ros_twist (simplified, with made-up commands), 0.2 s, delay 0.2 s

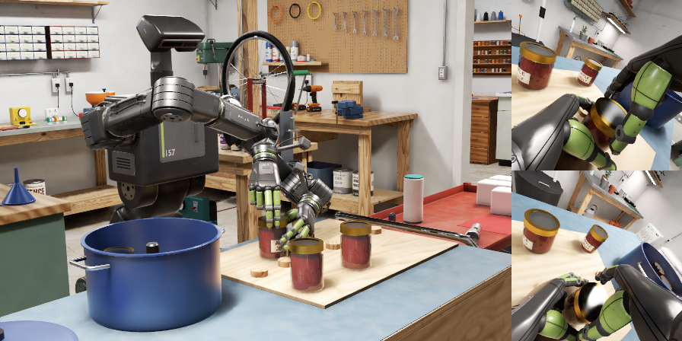R 452 -17 987, 1 0 -100, 69 -72 0, 90, tips 14 -5 124, 24 99 126, 6 100 126, -10 40 63, -21 39 56. L 451 -12 935, -34 -84 -43, -93 37 1, 96, tips 14 9 124, 23 -103 125, 6 -103 126, -10 -41 63, -22 -39 56. Base. Camera 1516 -1179 1383, -68 71 -17, 72 69 -3

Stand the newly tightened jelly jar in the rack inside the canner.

right_twist: {linear: {x: 0.000, y: 0.000, z: 0.000}, angular: {x: 0.00, y: 0.00, z: 0.00}}
right_gripper: {position: 0.090}
right_thumb: {thumb_x: 0.000, thumb_y: 0.000, thumb_z: 0.000}
right_index: {index_x: 0.000, index_y: 0.000, index_z: 0.000}
right_middle: {middle_x: 0.000, middle_y: 0.000, middle_z: 0.000}
right_ring: {ring_x: 0.000, ring_y: 0.000, ring_z: 0.011}
right_little: {little_x: -0.001, little_y: 0.000, little_z: 0.005}
left_twist: {linear: {x: 0.000, y: -0.004, z: 0.003}, angular: {x: 0.00, y: 0.00, z: 0.00}}
left_gripper: {position: 0.095}
left_thumb: {thumb_x: 0.000, thumb_y: 0.000, thumb_z: 0.000}
left_index: {index_x: 0.000, index_y: 0.000, index_z: 0.000}
left_middle: {middle_x: 0.000, middle_y: 0.000, middle_z: 0.000}
left_ring: {ring_x: 0.000, ring_y: 0.004, ring_z: 0.008}
left_little: {little_x: 0.000, little_y: 0.000, little_z: 0.005}
cmd_vel: {linear: {x: 0.000, y: 0.000}, angular: {z: 0.00}}
